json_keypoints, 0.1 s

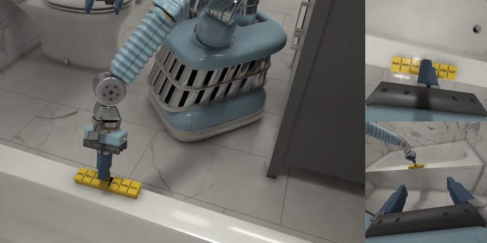R 435 6 245, 47 84 -27, 87 -50 -2, 94. L 605 567 61, 29 32 -90, 74 -67 0, 0. Camera 636 1120 712, -31 -67 -68, -91 42 0
{"right": {"points": [378.4, -94.1, 277.4, 385.9, 34.7, 245.8, 484.7, -22.1, 243.3]}, "left": {"points": [570.5, 529.1, 169.1, 612.9, 560.5, 60.9, 598.0, 574.0, 60.9]}}

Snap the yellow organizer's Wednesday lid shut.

{"right": {"points": [378.4, -94.2, 277.2, 385.9, 34.7, 245.7, 484.7, -22.1, 243.3]}, "left": {"points": [564.3, 521.9, 152.2, 606.6, 553.0, 43.8, 591.5, 566.8, 43.7]}}
